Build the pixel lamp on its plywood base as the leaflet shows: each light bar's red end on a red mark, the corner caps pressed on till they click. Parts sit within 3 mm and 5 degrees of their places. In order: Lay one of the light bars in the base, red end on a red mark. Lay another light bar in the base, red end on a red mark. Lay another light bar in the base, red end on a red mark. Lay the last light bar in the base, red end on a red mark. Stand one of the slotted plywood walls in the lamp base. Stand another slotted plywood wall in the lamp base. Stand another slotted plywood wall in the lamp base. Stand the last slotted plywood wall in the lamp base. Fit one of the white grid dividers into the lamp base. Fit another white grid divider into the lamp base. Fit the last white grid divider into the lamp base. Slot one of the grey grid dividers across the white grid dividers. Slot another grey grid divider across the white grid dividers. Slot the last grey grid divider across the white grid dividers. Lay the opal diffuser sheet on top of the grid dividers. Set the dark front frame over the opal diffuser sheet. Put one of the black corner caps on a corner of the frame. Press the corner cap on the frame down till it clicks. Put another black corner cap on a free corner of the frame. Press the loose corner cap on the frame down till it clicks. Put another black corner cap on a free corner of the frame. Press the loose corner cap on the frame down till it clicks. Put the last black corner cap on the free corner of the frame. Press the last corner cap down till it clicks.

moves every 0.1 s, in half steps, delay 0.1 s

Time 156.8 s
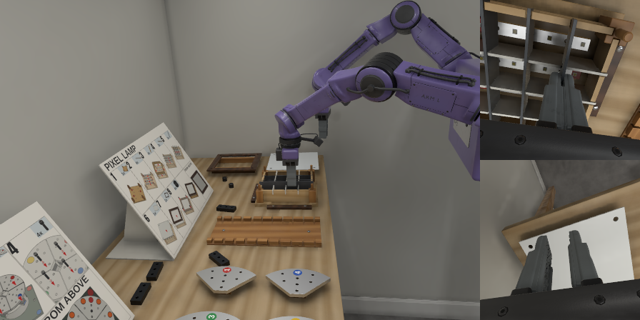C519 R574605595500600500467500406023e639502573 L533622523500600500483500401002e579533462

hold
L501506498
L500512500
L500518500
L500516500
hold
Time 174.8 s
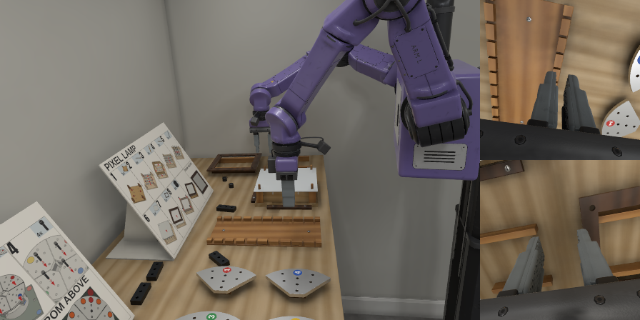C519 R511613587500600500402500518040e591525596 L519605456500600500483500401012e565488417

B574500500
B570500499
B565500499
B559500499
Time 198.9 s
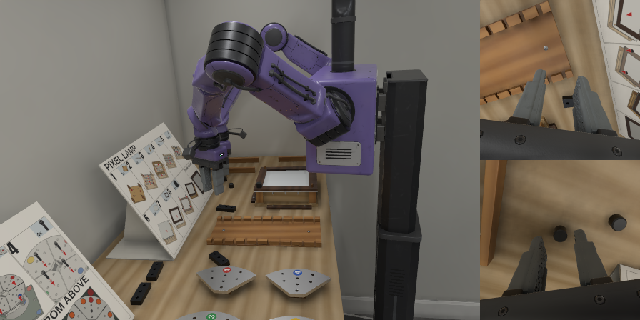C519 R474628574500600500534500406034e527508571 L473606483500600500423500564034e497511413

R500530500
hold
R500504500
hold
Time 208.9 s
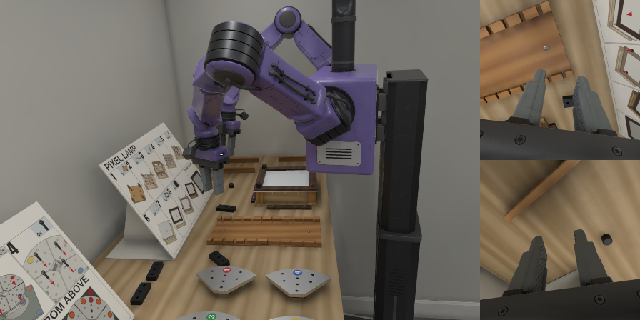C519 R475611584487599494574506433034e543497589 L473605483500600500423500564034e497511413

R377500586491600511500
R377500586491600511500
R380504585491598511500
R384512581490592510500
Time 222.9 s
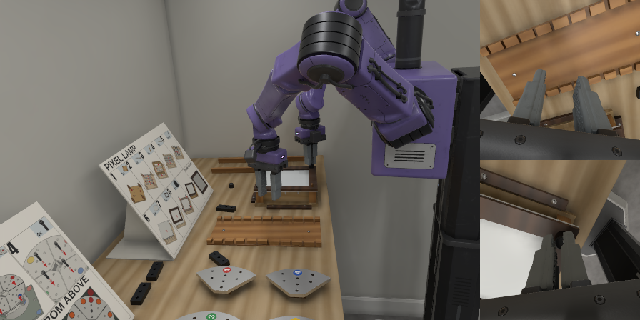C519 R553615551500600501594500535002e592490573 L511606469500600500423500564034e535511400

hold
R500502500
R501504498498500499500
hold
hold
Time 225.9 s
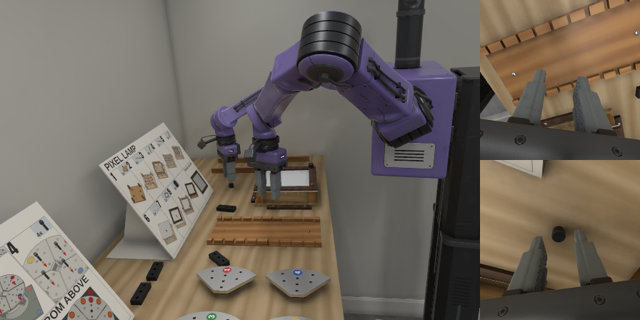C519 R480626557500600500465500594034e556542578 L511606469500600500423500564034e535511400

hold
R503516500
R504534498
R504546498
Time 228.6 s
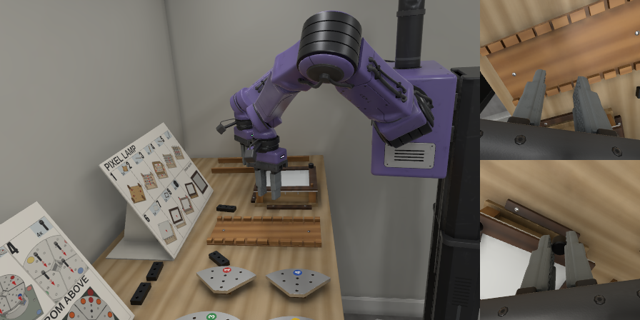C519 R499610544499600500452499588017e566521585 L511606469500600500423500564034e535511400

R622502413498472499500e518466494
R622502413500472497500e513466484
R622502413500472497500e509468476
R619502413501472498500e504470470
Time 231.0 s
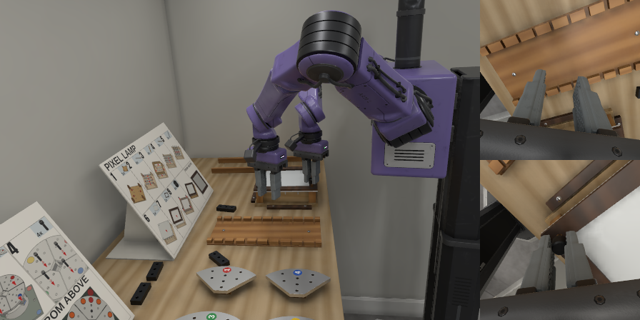C519 R547615510501600500422500563017e567511574 L511606469500600500423500564034e535511400

R501504498
R500508500
R500510500
R500512500
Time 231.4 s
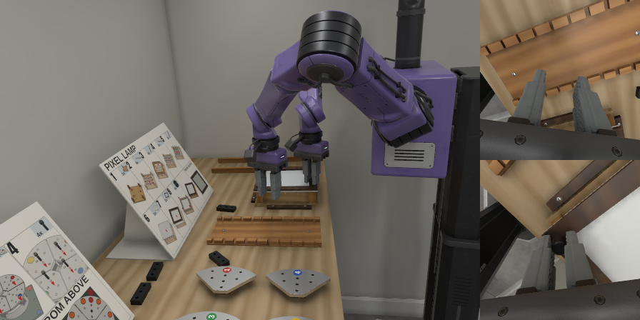C519 R547616510501600500423500564017e567511574 L511606469500600500423500564034e535511400

R500514500
R500516500
R500510500
hold
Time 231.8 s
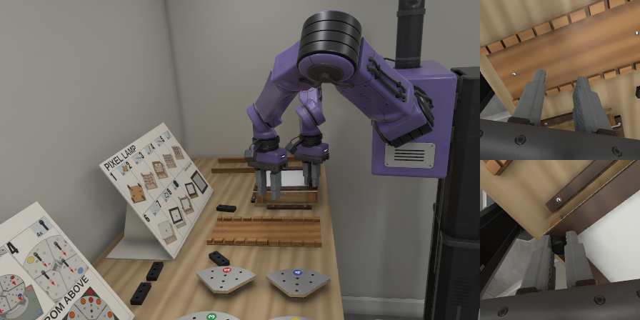C519 R547618510501600500423500564017e566512573 L511606469500600500423500564034e535511400

hold
R500502500500500500510
R500498500
R498492499
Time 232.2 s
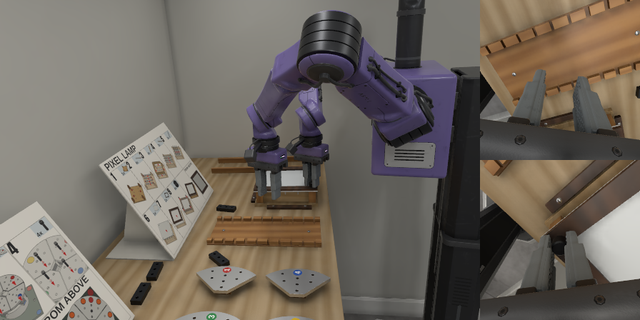C519 R547618510500600500423500564024e566512573 L511606469500600500423500564034e535511400

R500482500
R500478500500500503500
R500478500
R500484500
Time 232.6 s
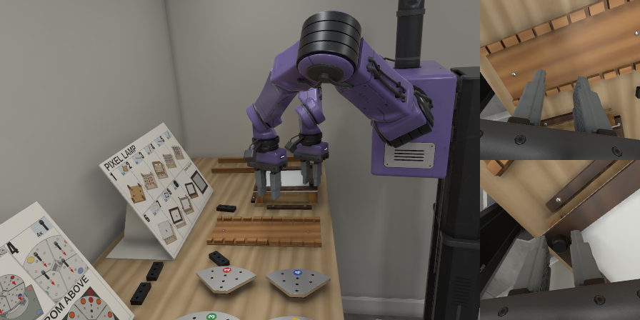C519 R547617510501600500423500564027e567511574 L511606469500600500423500564034e535511400

hold
hold
hold
R500500500500500500473
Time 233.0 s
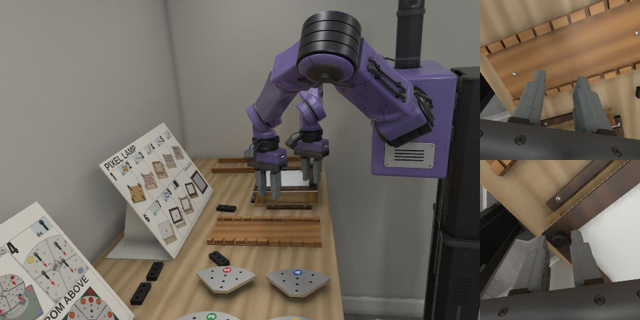C519 R547614510499600500423499564027e568510574 L511606469500600500423500564034e535511400

hold
hold
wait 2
R500502500
R500506500
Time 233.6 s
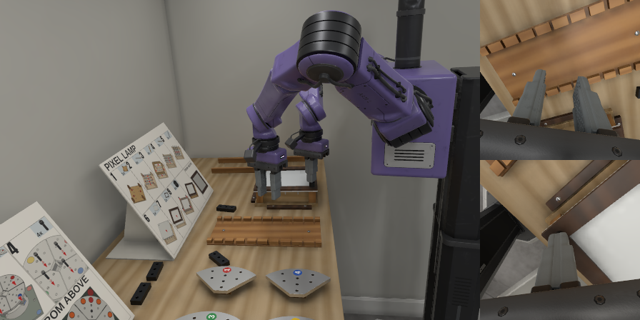C519 R546614510499600500423499564000e568510574 L511606469500600500423500564034e535511400

R500510500
R500514500
R500518500
R502520501
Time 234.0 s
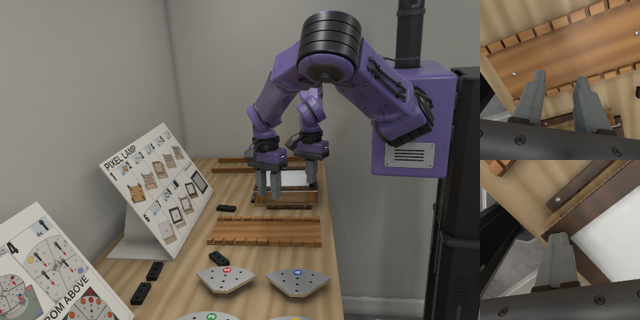C519 R546615510499600500423499564000e567510574 L511606469500600500423500564034e535511400

R502524501
R502526501
hold
hold
hold
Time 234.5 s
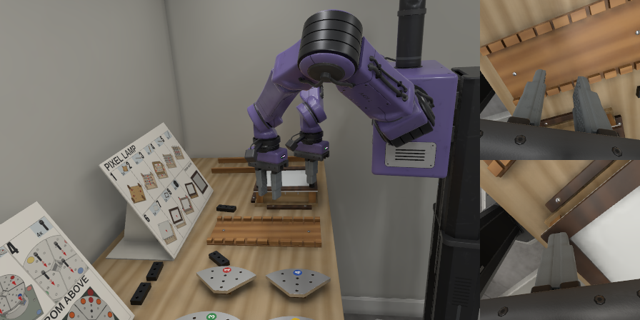C519 R546616510499600500423499564000e567510573 L512606469500600500423500564034e535510400

hold
R502516501
R502510501
R502504501
R502500501
hold
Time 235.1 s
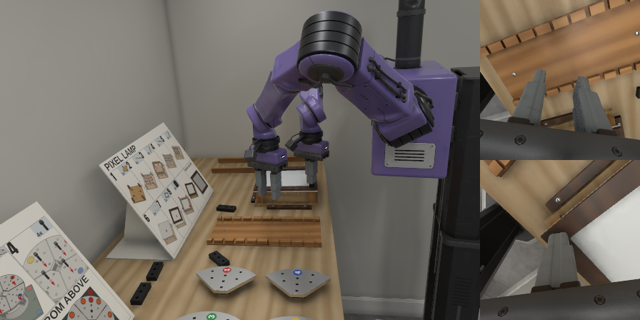C519 R546616510499600500423499564000e567510573 L511606469500600500423500564034e535511400

hold
hold
R502484501
R503468503
R514442508
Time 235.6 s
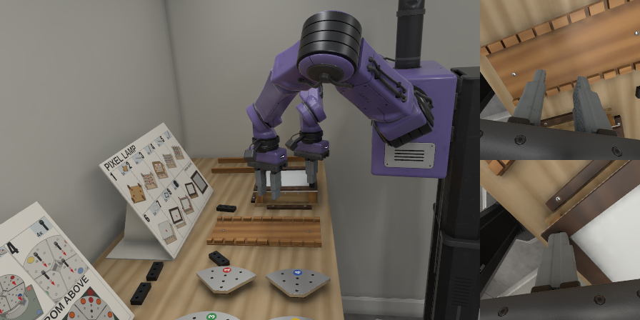C519 R547615510499600500423499564000e568510574 L511606469500600500423500564034e535511400

R528428520500500500540
R545426531500500500540
R555436540500500500540
R554452538501500498514
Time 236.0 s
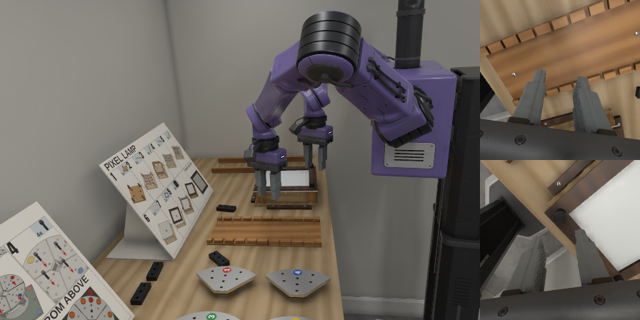C519 R551603513499600500423499564045e574504579 L511606469500600500423500564034e535511400

R543466530
R525480517
hold
R503498503
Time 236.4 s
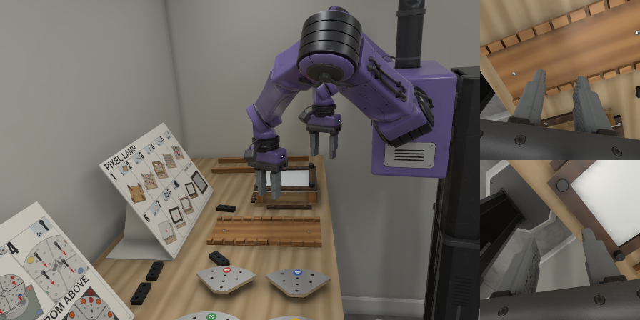C519 R558598518499600500423499564050e583501585 L511606470500600500423500564034e535511400

hold
hold
hold
hold
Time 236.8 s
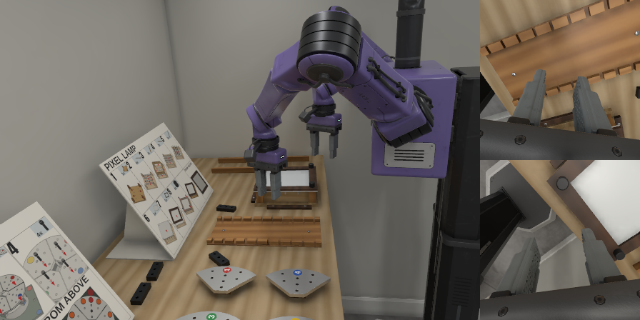C519 R558598518500600501423499564050e583501586 L511606469500600500423500564034e535511400

hold
hold
hold
hold
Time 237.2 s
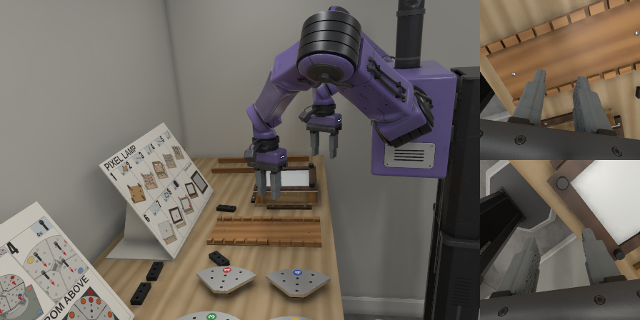C519 R558598518500600501423499564050e583501586 L511606469500600500423500564034e535511400

done
